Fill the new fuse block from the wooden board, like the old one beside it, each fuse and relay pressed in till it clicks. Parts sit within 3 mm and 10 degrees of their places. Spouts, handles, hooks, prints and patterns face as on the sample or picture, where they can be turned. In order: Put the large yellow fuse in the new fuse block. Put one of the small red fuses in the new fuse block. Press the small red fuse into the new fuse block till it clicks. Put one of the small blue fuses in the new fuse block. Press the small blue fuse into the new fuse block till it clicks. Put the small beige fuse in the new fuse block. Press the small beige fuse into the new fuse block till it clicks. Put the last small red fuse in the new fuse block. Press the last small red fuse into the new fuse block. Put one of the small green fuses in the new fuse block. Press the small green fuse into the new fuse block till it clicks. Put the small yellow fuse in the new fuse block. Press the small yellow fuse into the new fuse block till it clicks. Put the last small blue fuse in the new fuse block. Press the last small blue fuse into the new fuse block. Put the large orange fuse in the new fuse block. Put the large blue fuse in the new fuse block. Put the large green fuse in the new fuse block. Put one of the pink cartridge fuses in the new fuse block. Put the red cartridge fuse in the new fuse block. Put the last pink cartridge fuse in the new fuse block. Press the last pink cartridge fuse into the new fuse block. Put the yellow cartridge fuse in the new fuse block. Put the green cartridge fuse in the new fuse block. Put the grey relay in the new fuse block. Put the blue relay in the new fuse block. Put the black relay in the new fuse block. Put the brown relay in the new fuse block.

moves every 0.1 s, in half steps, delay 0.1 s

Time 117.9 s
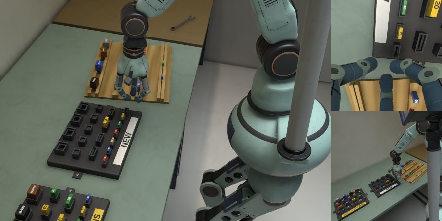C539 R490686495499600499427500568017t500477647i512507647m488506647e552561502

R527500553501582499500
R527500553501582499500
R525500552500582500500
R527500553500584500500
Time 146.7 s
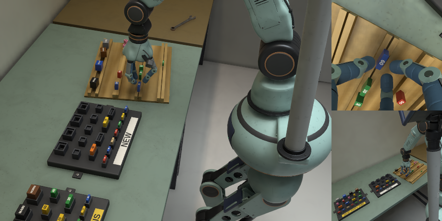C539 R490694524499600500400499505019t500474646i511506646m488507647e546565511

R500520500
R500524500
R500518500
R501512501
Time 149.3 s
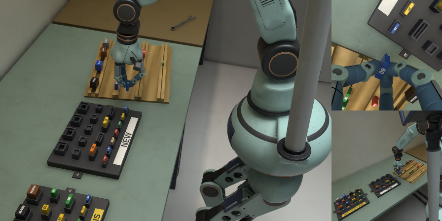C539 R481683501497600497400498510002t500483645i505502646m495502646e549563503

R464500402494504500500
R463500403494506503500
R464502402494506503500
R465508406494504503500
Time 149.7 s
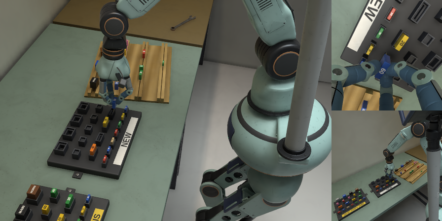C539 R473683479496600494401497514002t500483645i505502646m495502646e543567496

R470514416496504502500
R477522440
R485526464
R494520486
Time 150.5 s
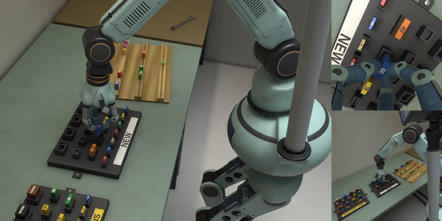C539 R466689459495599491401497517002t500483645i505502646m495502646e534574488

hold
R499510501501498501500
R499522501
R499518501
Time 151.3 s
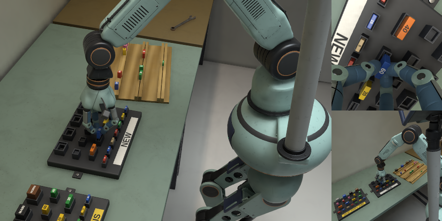C539 R466693460495600492401496516002t500483645i505502646m495502646e533575488

R498508493517500497500
R498512493513500498500
R500516497
R500520500
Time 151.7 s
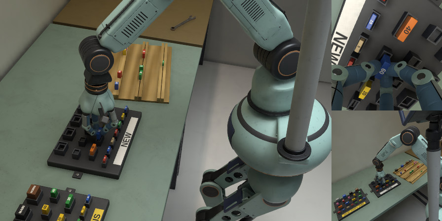C539 R466694459496600500401496515002t500484645i505502646m495502646e531577485

R500522500
R500526500t500526484
R500526500
R500524500
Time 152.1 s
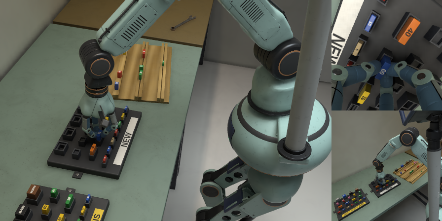C539 R466696459496600500401496515002t500484644i505502646m496502646e530578484

Ri466481466
R500516500
R500508500
R500502500
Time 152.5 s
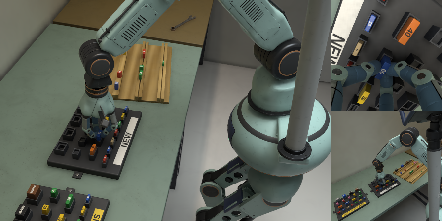C539 R466696459496600500401496515002t500484644i505502646m496502646e530578484

R500500500
R500500500
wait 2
Rt500493499i496498496m506497494
Rt500486499i507504501m493505501
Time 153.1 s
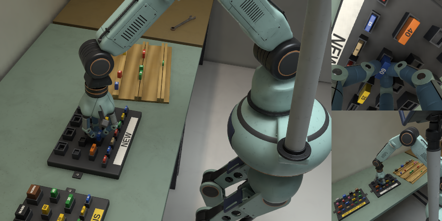C539 R466696459496600500401496515003t500482645i505502646m495502646e531578485

Rt500488497
Rt500488499m494505501
Rt500499502
Rt500503503i501501500
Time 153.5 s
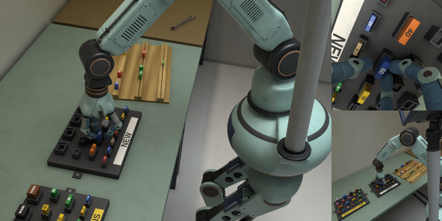C539 R466696459496600500401496515022t500469643i511506647m489506647e531578485

Rt500505503
hold
hold
hold
hold
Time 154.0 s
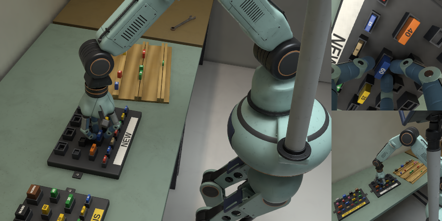C539 R466696459496600500401496515020t500473646i512506647m488507647e531578485

R500494500
R501484501
R503464506
R506450517
R514456549
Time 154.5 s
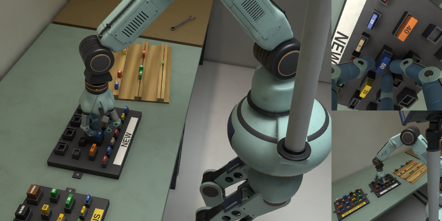C539 R466692460496600500401496515020t500473646i512506647m488507647e533576485

R524470584500498497500
R529486600
R532496605501498499500
R532502605501498499500
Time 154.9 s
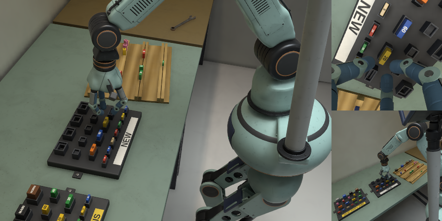C539 R471685475497600499401497514020t500473646i512506647m488507647e540569493

R532500605
R532500603501498499500
R531500604
R530500601501498499500
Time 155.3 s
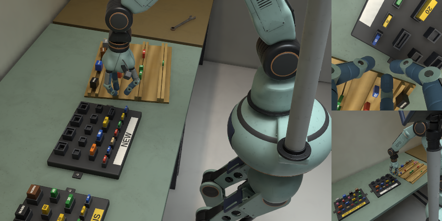C539 R478685499497600500401497513020t500473646i512506647m488507647e545565502

R530500601
R532500605501498499500
R531502604
R528510598
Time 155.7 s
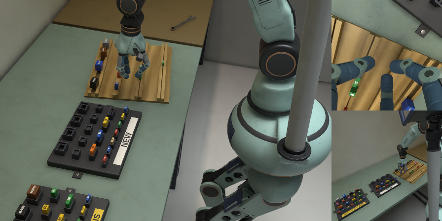C539 R484685522498600499401498511020t500473646i512506647m488507647e549563510

R525522587501498499500
R515534556
R508540527501500499500
R503530508
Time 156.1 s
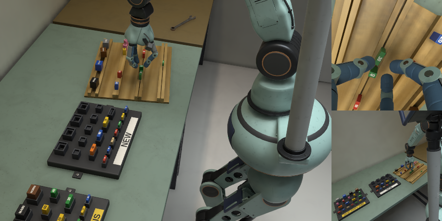C539 R489689540498600499401498510020t500473646i512506647m488507647e548565516

R501514501
R500504500
R500502500
hold
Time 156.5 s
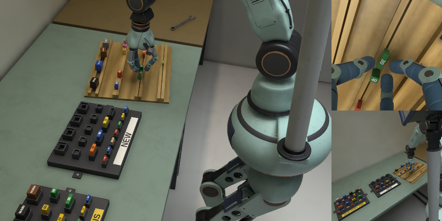C539 R490694541499600500401499510020t500473646i512506647m488507647e545567518

hold
R499506499
R499514499
R500520500500498500500
R500522500
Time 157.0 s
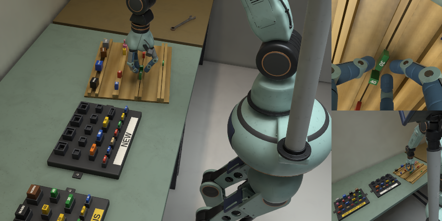C539 R490695541499600500401499510020t500473646i512506647m488507647e544568518

R500518500
R500512500
hold
hold
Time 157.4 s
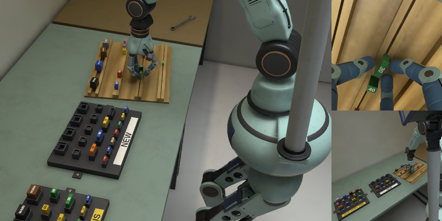C539 R490699541499600500400499510020t500473646i512506647m488507647e542569519

hold
Rt500504500i496498500m504497500
hold
Rt500504500i496498500m504497500
Rt500504501i495498500m505497500
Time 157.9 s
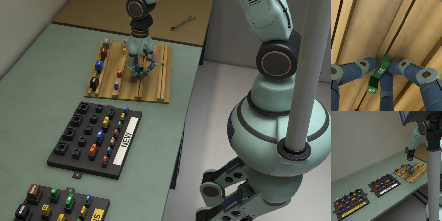C539 R490699541499600500400499510013t500477646i509505647m491505647e542569519

Rt500504501i495498500m505498500
Rt500505500i496498500m504498500
Rt500506499
R500498500t500507497i490495494m510495494
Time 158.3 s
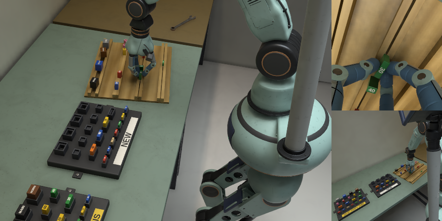C539 R490699541499600500400499510007t500481647i507504648m493503648e542569519

R500494500t500518490i476487481m524487481
R500488500t500528482i466480466m534480466
R500472497t500529481i464480463m536479463
R497454489
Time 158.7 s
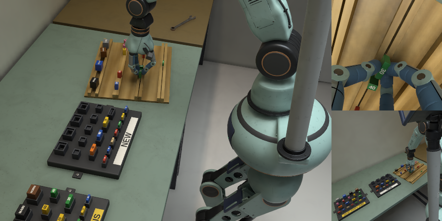C539 R490696541499600500400499510002t500484645i505503646m495503646e544568518

R488446463497502500500
R477452437496504502500
R470470419496504502500
R467488410496502502500
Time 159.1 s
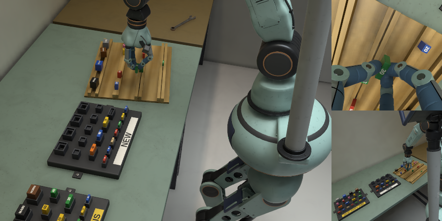C539 R486686528498600498401498512002t500484645i505503646m495503646e548564512

R465496406494502503500
R464500405493504502500
R465500406493504502500
R465502406494504503500
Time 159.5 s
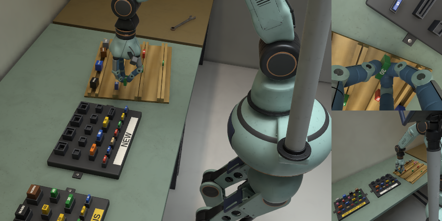C539 R479685510497600495401498514002t500484645i505503646m495503646e546565508

R468504412494502503500
R473508421496502502500
R479514444
R486518462
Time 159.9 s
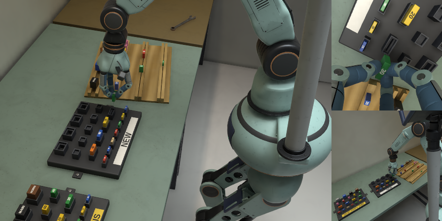C539 R473687491496600493401497516002t500484645i505503646m495503646e542567502

R493514482
R497510494
R500504500499500501500
hold
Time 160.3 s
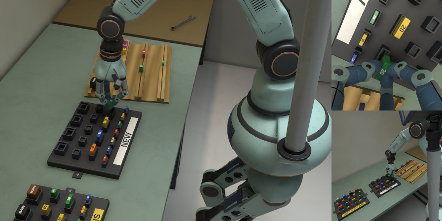C539 R471689488495600492401497516002t500484645i505503646m495503646e539569500

hold
hold
R501510501500500503500
R503520500499500504500
R503516500
